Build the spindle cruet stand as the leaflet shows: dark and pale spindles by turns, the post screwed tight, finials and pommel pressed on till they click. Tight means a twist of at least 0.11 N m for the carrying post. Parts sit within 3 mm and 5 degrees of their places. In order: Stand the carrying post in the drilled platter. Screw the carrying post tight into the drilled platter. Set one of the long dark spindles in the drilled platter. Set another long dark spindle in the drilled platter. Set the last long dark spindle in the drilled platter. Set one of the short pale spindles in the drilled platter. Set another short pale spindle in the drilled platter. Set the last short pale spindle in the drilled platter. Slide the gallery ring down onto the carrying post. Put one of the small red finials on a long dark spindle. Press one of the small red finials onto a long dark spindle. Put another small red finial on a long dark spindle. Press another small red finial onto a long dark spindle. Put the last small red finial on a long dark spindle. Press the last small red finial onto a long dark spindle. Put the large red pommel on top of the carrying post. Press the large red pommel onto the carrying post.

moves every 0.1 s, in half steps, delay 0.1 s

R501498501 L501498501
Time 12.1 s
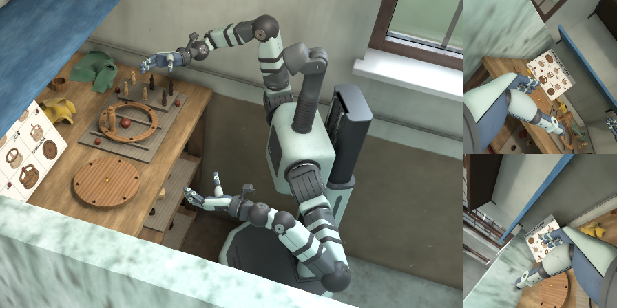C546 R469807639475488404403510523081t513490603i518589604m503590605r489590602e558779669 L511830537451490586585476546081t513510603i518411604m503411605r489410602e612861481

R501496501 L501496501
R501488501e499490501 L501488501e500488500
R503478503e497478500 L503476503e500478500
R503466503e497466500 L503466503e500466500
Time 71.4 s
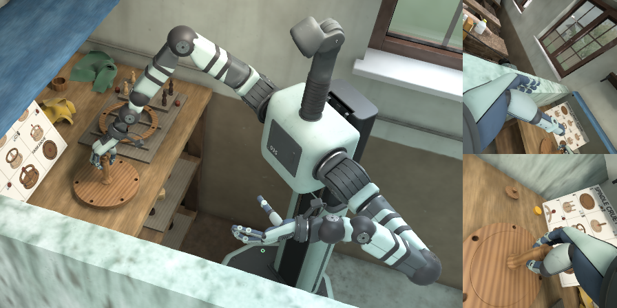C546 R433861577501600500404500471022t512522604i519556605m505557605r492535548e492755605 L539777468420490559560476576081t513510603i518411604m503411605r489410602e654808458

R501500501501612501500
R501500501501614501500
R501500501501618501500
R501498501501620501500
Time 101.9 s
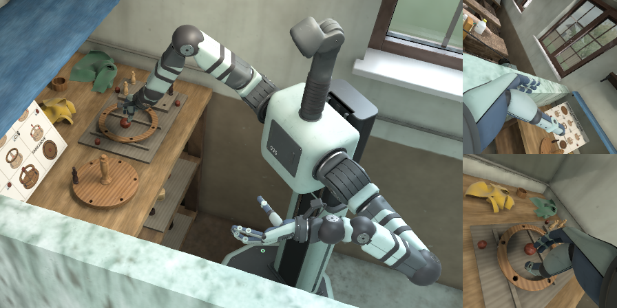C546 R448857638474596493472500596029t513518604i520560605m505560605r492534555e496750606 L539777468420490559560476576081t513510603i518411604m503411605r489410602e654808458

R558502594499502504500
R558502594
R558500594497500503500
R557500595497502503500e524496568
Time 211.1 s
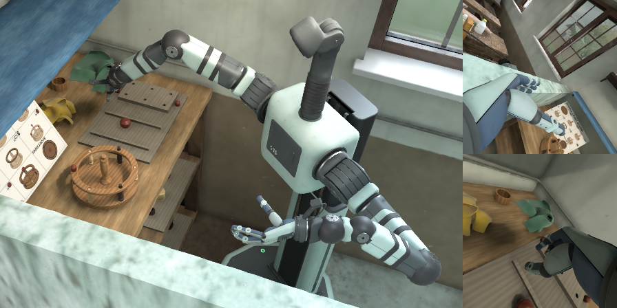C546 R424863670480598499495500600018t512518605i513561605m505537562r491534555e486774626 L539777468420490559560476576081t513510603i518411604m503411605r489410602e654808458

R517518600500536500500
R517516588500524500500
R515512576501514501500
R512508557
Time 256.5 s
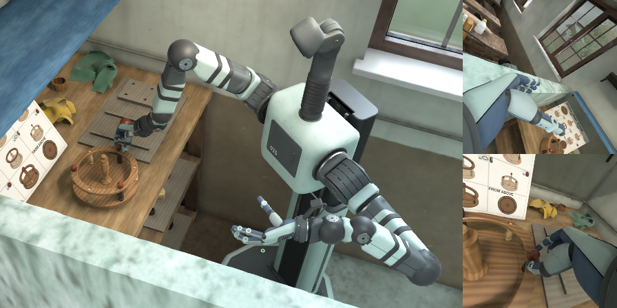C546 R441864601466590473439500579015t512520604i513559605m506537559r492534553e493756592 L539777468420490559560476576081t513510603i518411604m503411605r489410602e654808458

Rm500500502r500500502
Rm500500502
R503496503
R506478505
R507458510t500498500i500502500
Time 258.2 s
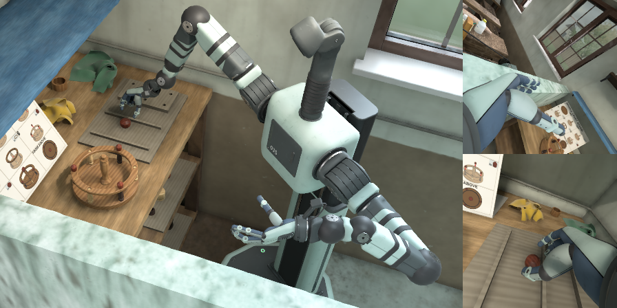C546 R443865649473589463420501560033t512508604i513571605m506537562r492534555e500760642 L539777469420490559560476576081t513510603i518411604m503411605r489410602e654808457

R503522544
R503518530501498501500
R502510515
hold
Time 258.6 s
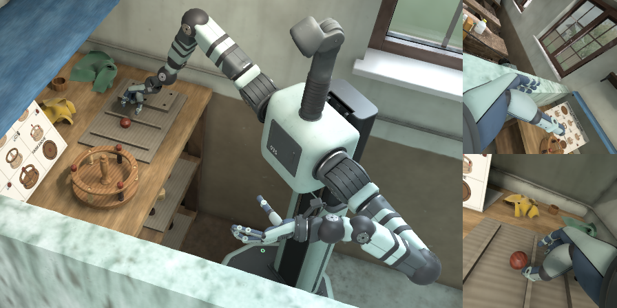C546 R443869657473589462419500558033t512508604i513571605m506537562r492534555e500765646 L539777469420490559560476576081t513510603i518411604m503411605r489410602e654808457

R503500500
hold
hold
hold
R497512494
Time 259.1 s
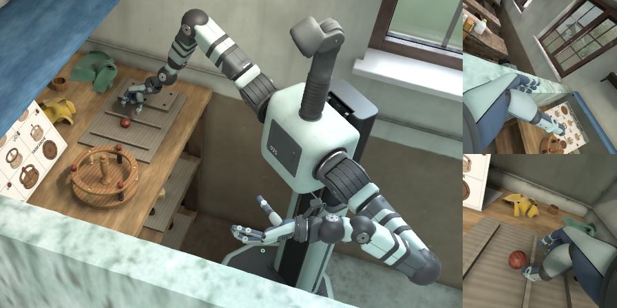C546 R444869656473589463419500558033t512508604i513571605m506537562r492534555e500765647 L539777469420490559560476576081t513510603i518411604m503411605r489410602e654808457

R492528488
R488536484497500500500
R488538484
R489534485
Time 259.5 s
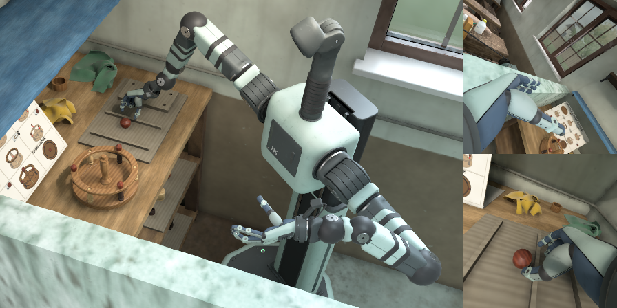C546 R441875654473588462419500558033t512508604i513571605m506537562r492534555e498771649 L539777468420490559560476576081t513510603i518411604m503411605r489410602e654808457

R492528488
R494520492
R495516493
R498508496
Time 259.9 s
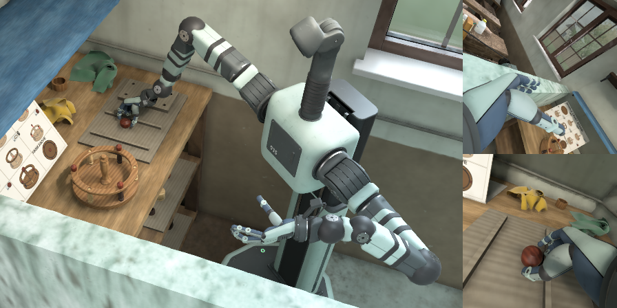C546 R439881651473588462419500559033t512508604i513571605m506537562r492534555e498776651 L539777469420490559560476576081t513510603i518411604m503411605r489410602e654808457

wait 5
R503498500
hold
hold
Rt500503500i500498500
Rt500506500i500495500
Ri500495500
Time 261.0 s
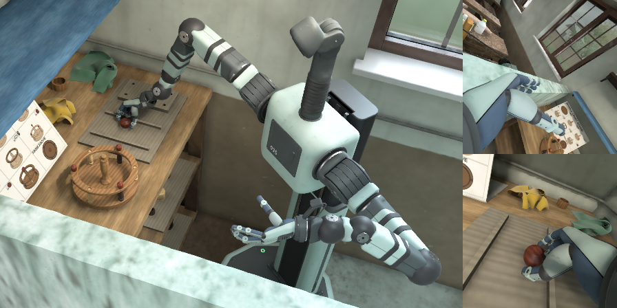C546 R439882651473588462419500559031t512509604i513570605m506537562r492534555e498776651 L539777469420490559560476576081t513510603i518411604m503411605r489410602e654808457

Rt500505500i500495500
Rt500504500i500495500
Rt500504500i500495500
Rt500500501i500498500
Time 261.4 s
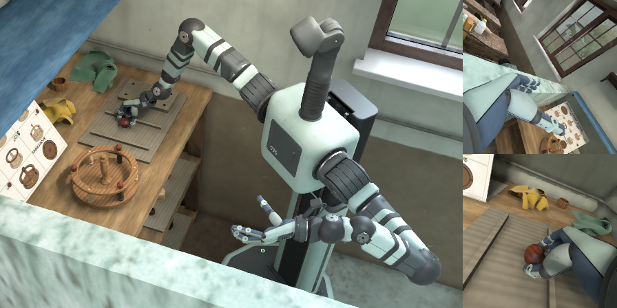C546 R439882651473588462419500559023t512515604i513564605m506537562r492534555e498776651 L539777469420490559560476576081t513510603i518411604m503411605r489410602e654808457

Rt500504499i500495499
Rt501510498i501490498m500500498r500500498
R501498499t501515497i501486497m500500497
R501496499r500500497
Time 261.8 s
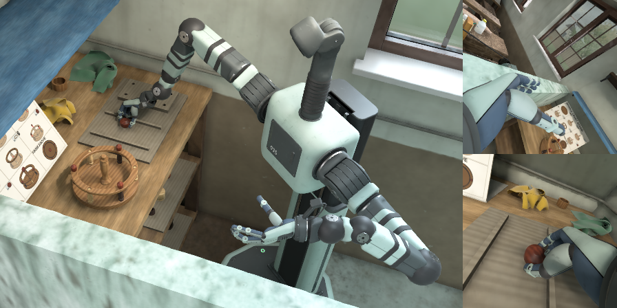C546 R439882651473588462419500559021t513516604i513562605m506537561r492534554e498776651 L539777469420490559560476576081t513510603i518411604m503411605r489410602e654808457

R503490500t501515497i502486497m500500497
R501482501r500500498
R501476501t501514497m500500497r500500498
R503470500
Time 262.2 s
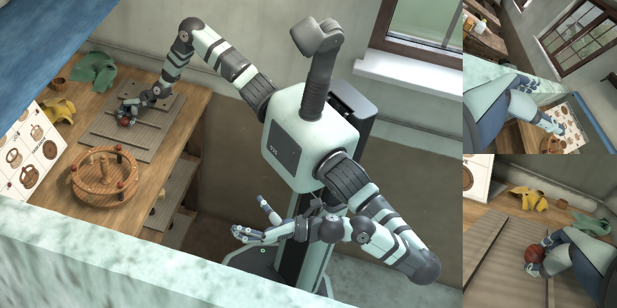C546 R439880651473588462419500559021t513516604i513562605m506537558r492534551e498773649 L539777469420490559560476576081t513510603i518411604m503411605r489410602e654808457

R503468500m500500497r500500498
R501468499
R501478501m500500498r500501498
hold
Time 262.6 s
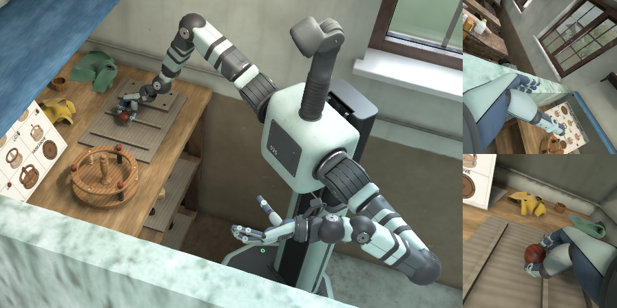C546 R439874651473588462419500558021t513516604i513562605m506537554r492534549e498768647 L539777468420490559560476576081t513510603i518411604m503411605r489410602e654808457

hold
Rm500501499r500501499
hold
hold
R501488484
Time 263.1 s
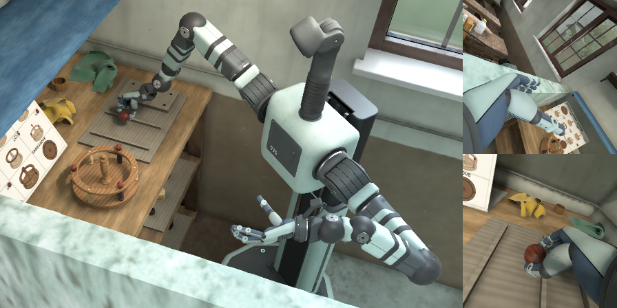C546 R439873651473588462419500558021t513516604i513562605m506538553r492536548e498768647 L539777469420490559560476576081t513510603i518411604m503411605r489410602e654808457

R500476467
R499466450
R499460439
R497452427500502500500
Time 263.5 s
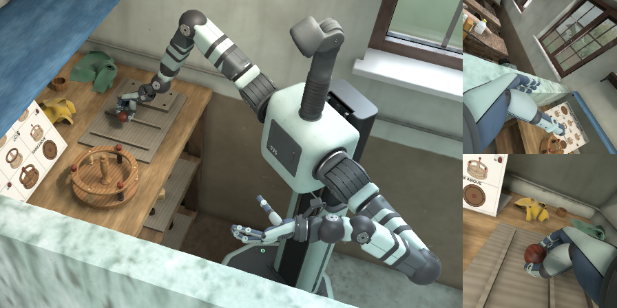C546 R439867641473588461419501558021t513516604i513562605m506538553r492536547e498761641 L539777469420490559560476576081t513510603i518411604m503411605r489410602e654808457

R496446418
R496444412e512448446
R495442411e513450441
R496442412e514452434
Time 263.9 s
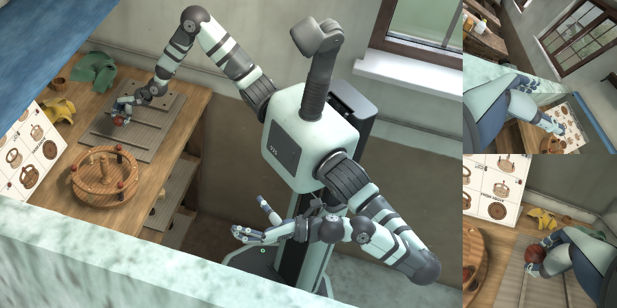C546 R437856623473588462419501559021t513516604i513562605m506538553r492536547e500750629 L539777468420490559560476576081t513510603i518411604m503411605r489410602e654808457

R496444412e517456428
R495446408e518462424
R495452408501502499500e516470423
R495462408
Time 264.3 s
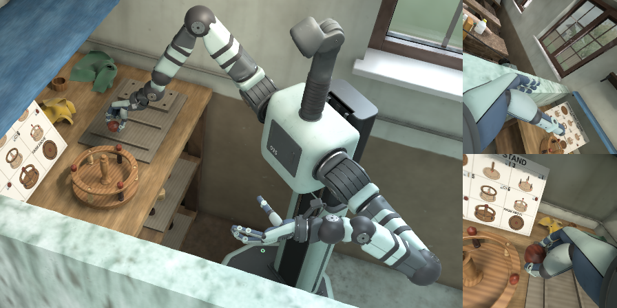C546 R436845603473588462420501559021t513516604i513562605m506538553r492536547e504742613 L539777468420490559560476576081t513510603i518411604m503411605r489410602e654808458

R495476411501500501500
R495492420
R496504431
R496510448
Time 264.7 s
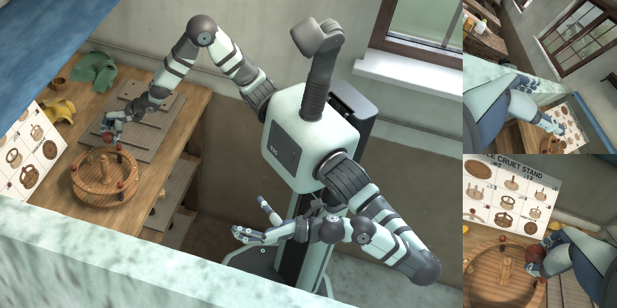C546 R435842585473589463419500559021t513516604i513562605m506538553r492536547e505741599 L539777468420490559560476576081t513510603i518411604m503411605r489410602e654808458

R498508463
R501504482
hold
hold
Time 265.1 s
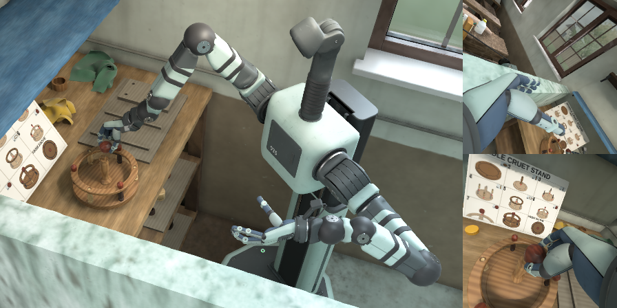C546 R435844580473589463419500559021t513516604i513562605m506538553r492536547e504743595 L539777468420490559560476576081t513510603i518411604m503411605r489410602e654808458

R500498503
R500500500
R494508492499500501500
R489516485
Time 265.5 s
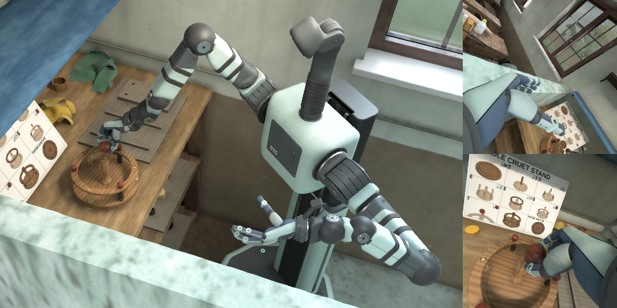C546 R434844579472588462419500559021t513516604i513562605m506538553r492536547e503743594 L539777468420489559560476576081t513510603i518411604m503411605r489410602e654808458

R493518490
R496514499
R499508504
R500506506
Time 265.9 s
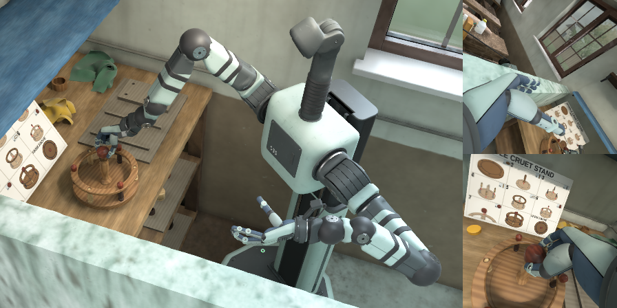C546 R433848577472588462419500559021t513516604i513562605m506538553r492536547e501746592 L539777468420490559560476576081t513510603i518411604m503411605r489410602e654808458

R500506506
R499506504
R499506501
R501506501
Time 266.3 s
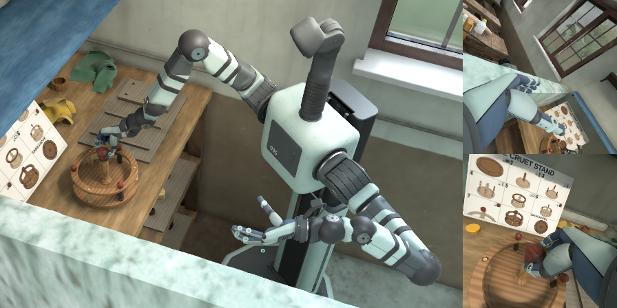C546 R432849578472588462419500559021t513516604i513562605m506538553r492536547e500747592 L539777468420490559560476576081t513510603i518411604m503411605r489410602e654808458

hold
hold
hold
hold
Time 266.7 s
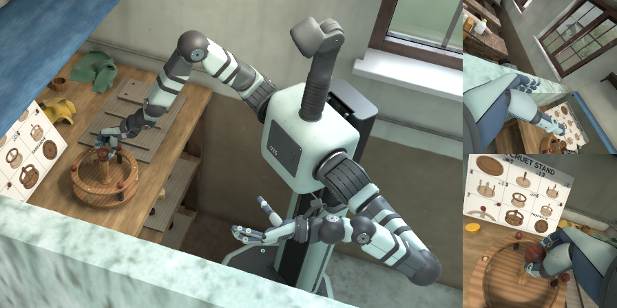C546 R432850578472588462419500559021t513516604i513562605m506538553r492536547e500748592 L539777468420490559560476576081t513510603i518411604m503411605r489410602e654808458

hold
hold
R500500503
R499500504
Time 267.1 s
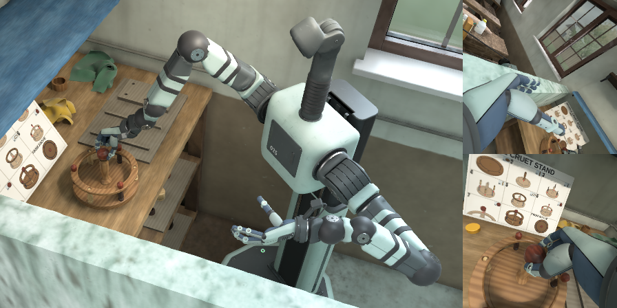C546 R432850578472588462419500559021t513516604i513562605m506538553r492536547e500748592 L539777468420490559560476576081t513510603i518411604m503411605r489410602e654808458

hold
hold
R500506503t501517496i502484496r500501499
R500512503t500514497i501486497
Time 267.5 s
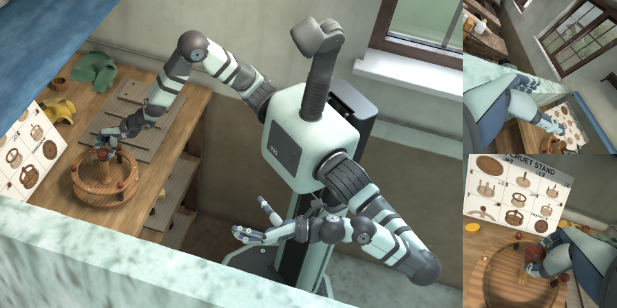C546 R432850578472588462419500559021t513516604i513562605m506538553r492536547e499748592 L539777468420489559560476576081t513510603i518411604m503411605r489410602e654808458

R500510503t500505499i500495499r500499500
Rt500499500i500501500r500499501
R502500504
Ri500501500
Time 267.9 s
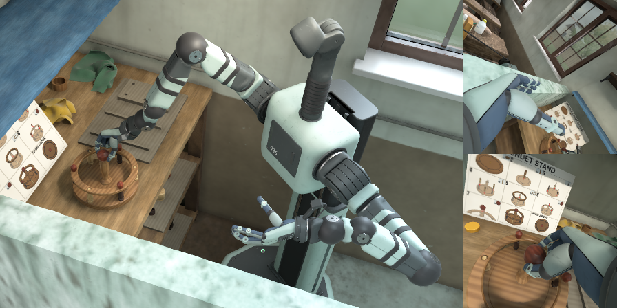C546 R432851578472588462419500559024t513514604i513563605m506538553r492535548e499749592 L539777468420490559560476576081t513510603i518411604m503411605r489410602e654808458

Rt500499500i500501500
Rt500497500i500503500
Rt500497500i500503500
hold
Ri500502500m500499504r500499503
R501496501m500500505r500499505
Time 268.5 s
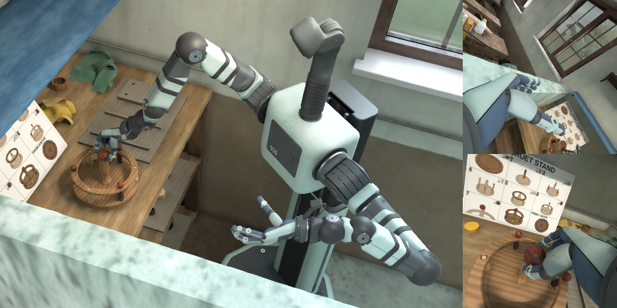C546 R432852578472588462420500559028t513511604i513566605m506538553r492535548e499749592 L539777468420490559560476576081t513510603i518411604m503411605r489410602e654808458

R500486503m500500505
R499472504t500502500i500499500m499500506r500499505
R500466506t500505500i500495500
R502470504t500505500
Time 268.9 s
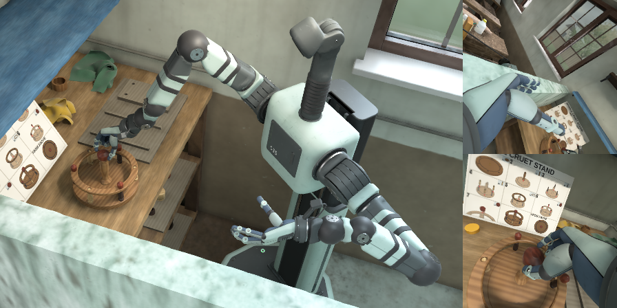C546 R432848578472588462420500559028t513512604i513567605m505537560r492534554e501746593 L539777468420490559560476576081t513510603i518411604m503411605r489410602e654808458

R503482503501500499500t500505500i500495500m500500501
R500494500503500497500t500504500i500496500
R500500500504500496500t500504500i500496500
R499500501506500497500t500504500i500496500
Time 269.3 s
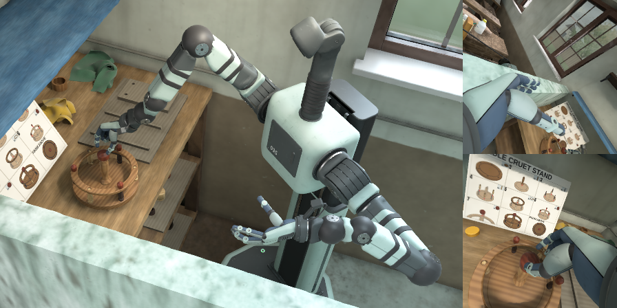C546 R432845578473589463420500559019t513517604i513561605m505537562r492533555e503744593 L539777468420489559560476576081t513510603i518411604m503411605r489410602e654808458

R500498503506500497500t500504500i500496500
R501500501506500497500t500504500i500496500
R501500501504500496500t500504500i500496500
R501500501504500496500t500504500i500496500
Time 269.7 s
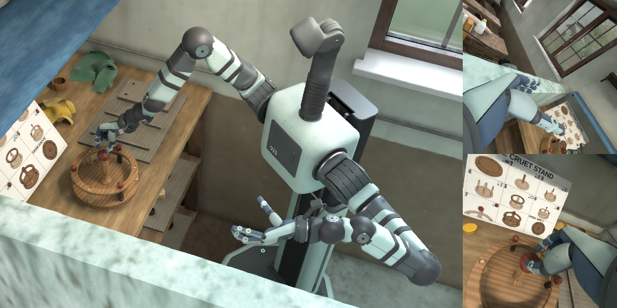C546 R432845578476591467419500559012t513522604i513557605m505537562r492533555e503744591 L539777468420490559560476576081t513510603i518411604m503411605r489410602e654808458

R500498503506500497500t500504500i500496500
R500500503506500497500t500504500i500496500
R500500500506500497500t499504500i500496500
R500500500504500496500t499504500i500496500
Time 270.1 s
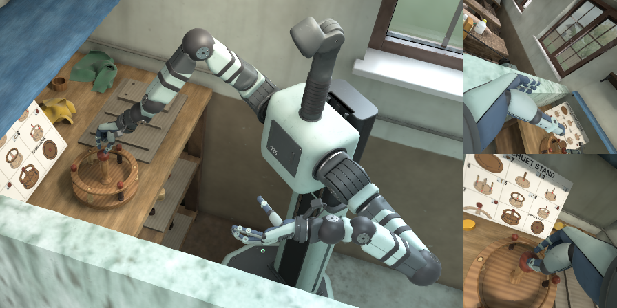C546 R432845579478593471420500559005t513526604i513552605m505537562r492533555e503745590 L539777468420490559560476576081t513510603i518411604m503411605r489410602e654808458

R500502503t499505500i500496500
R502508504t500505500i500496500
R500512506t500500499i501495500
R499516504t500500499i501495500
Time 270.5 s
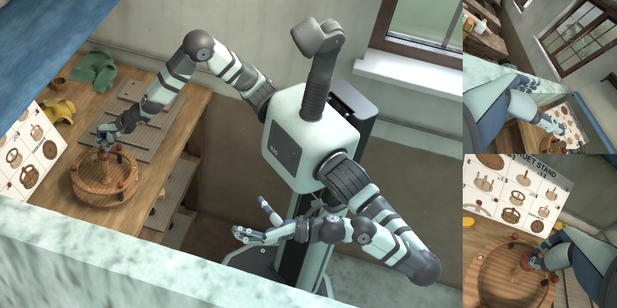C546 R432845578479594472419500559001t513529605i513548606m505537562r492533555e503745589 L540777468420489559560476576081t513510603i518411604m503411605r489410602e654808458

R499520504t500509497i501493497
R500524503t500511498i501494497m500500498r500501498
R501526501m500500497r500500498
R500528503r500500498
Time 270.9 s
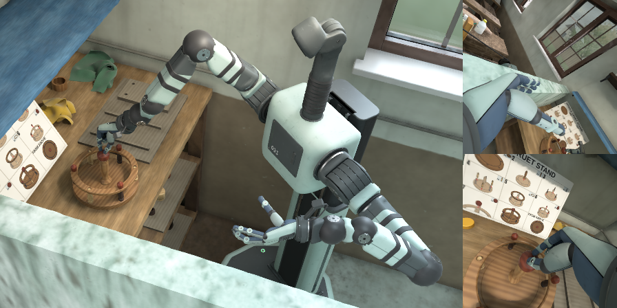C546 R432845578479594472419500559002t514527605i514547605m505537561r492534554e502746589 L540777468420489559560476576081t513510603i518411604m503411605r489410602e654808457

Rr500500498
R497530503
hold
hold
R497514503
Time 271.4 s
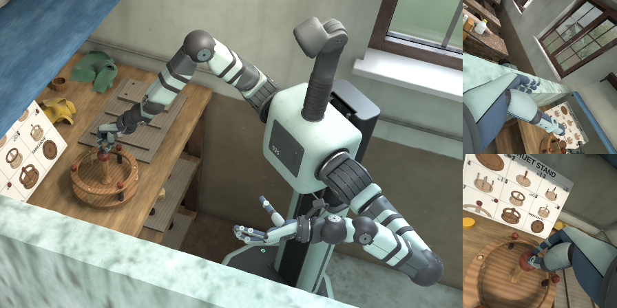C546 R432845578479593471419500559001t514528605i514547606m505537559r492534552e502746590 L540777468420489559560476576081t513510603i518411604m503411605r489410602e654808457

R497500503m500500499
R497496503500502500500t499503498i500500499m500499500r500500501
R500498503496502504500t500491500i499513501m500500502r500500502
R502500504495500506500t500483499i498523501m500499503r500500503
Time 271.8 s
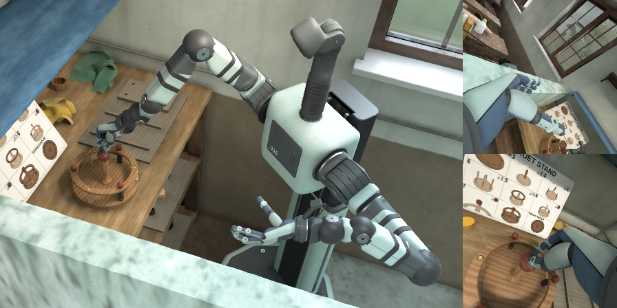C546 R432845578480594471420501560000t513528605i514546604m505536559r492534552e503745590 L539777468420490559560476576081t513510603i518411604m503411605r489410602e654808457

R503500506496500504500t500481500i499520501m500500502r500500503
R502498504496500504500t500489499m500500502
R503498503496500504500
R501500501493500505500t500499500i500501499
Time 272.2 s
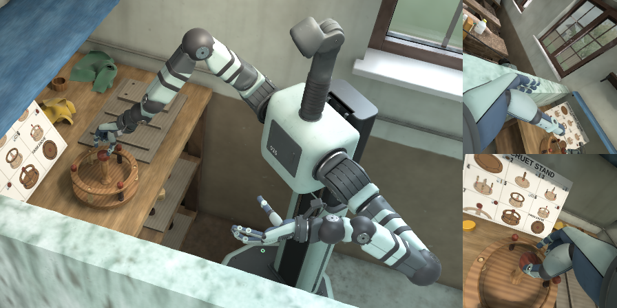C546 R432845579476592468420500560029t513511604i513568606m505536562r492534556e503744591 L539777468420490559560476576081t513510603i518411604m503411605r489410602e654808458

R501500501493500505500
R502500504494500503500
R502500504494500503500
R500500503496500504500
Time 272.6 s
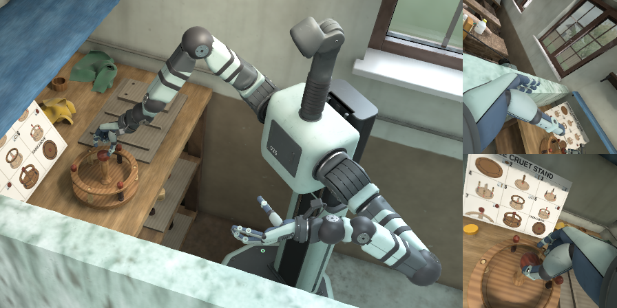C546 R432845579474590464420500560030t513510604i513568605m505536563r492534556e502744593 L539777468420490559560476576081t513510603i518411604m503411605r489410602e654808458

R501502501496500504500
R501508501
R501514501
R500520503
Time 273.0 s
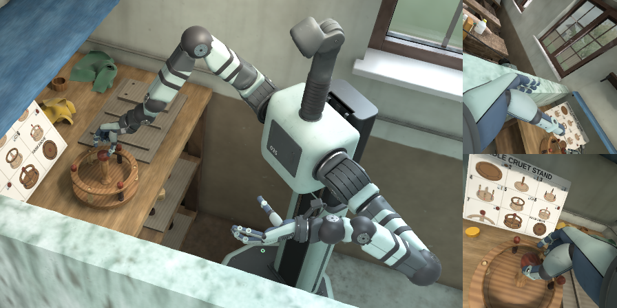C546 R432846578472588462420500560030t513510604i513568605m505536563r492534556e501746593 L539777468420489559560476576081t513510603i518411604m503411605r489410602e654808458

R500522503
R503522503
R501516501
R502510504
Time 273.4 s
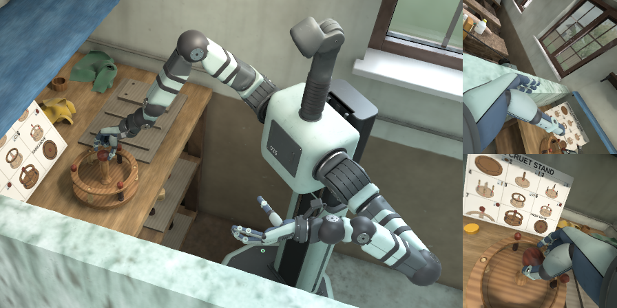C546 R432851578472588462420500560030t513510604i513568605m505536563r492534556e499749592 L539777468420490559560476576081t513510603i518411604m503411605r489410602e654808458

R500502503
hold
Rt500502500i500498500
Rt500506500i500495500
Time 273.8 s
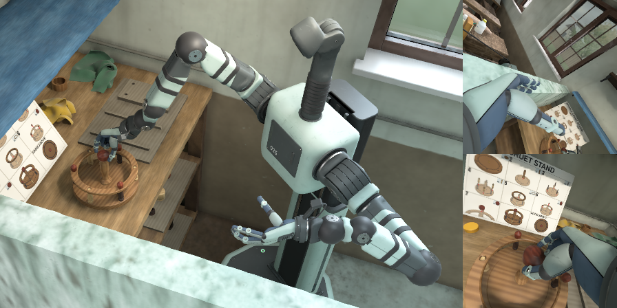C546 R432851578472588462420500560029t513510604i513568605m505536563r492534556e498749592 L539777468420490559560476576081t513510603i518411604m503411605r489410602e654808458

Ri500495500
Rt500499500i500495500
Rt500499500i500496500
Ri500496500
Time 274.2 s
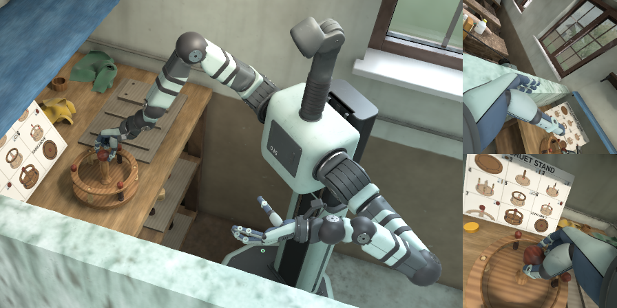C546 R432851578472588462420500560025t512511605i513562605m505536563r492534556e498749592 L539777468420489559560476576081t513510603i518411604m503411605r489410602e654808458

Ri500496500
Ri500496500
Rt500503500i500499500
Rt501509499i501495499m500500498r500500499
Rt501515498i501489497m500500497r500500497
Rt501516498i501487497
Rt501516498i501486497m500500497
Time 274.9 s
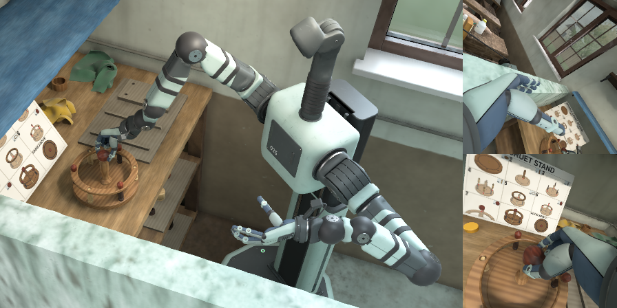C546 R432851578472588462420500560022t513513604i513559605m505536560r492534554e498749592 L539777468420490559560476576081t513510603i518411604m503411605r489410602e654808458

R500494503r500500498
R502490504m500500497r500500498
R500490503i502486496r500500498
hold
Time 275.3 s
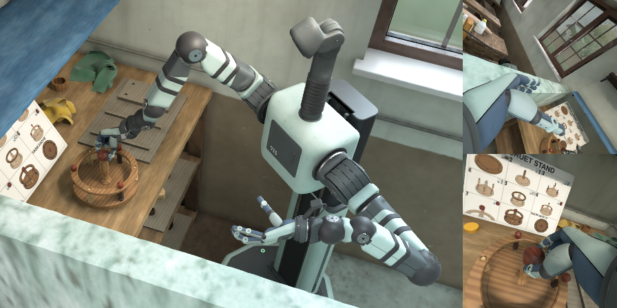C546 R432851578472588462420500560022t512513605i512559605m505536557r492534551e499748592 L539777468420490559560476576081t513510603i518411604m503411605r489410602e654808458

Rm500500497r500500498
hold
R503494503
R503498503t503516497m500501498r500501498
